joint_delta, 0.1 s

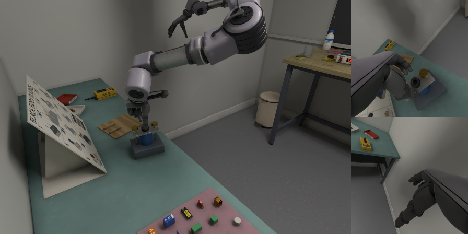R joints -30 67 126 29 -49 45, 402 -424 293, 0 0 -100, 100 0 0, 96, tips 15 -12 123, 26 105 124, 5 106 125, -16 106 122, -40 102 103. L joints -22 54 96 89 -54 -71, 316 453 133, 0 0 -100, -51 86 0, 48, tips 15 -15 124, 23 -78 125, 5 -78 125, -11 -40 66, -27 -38 59. Torso joints 781. Base. Camera 14 1092 564, 23 -83 -51, -97 -26 -2

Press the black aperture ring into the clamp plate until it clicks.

R500500500500500500500 L468555564516535558500t500500500i500500500m500500500r500500500l500500500 B500500500
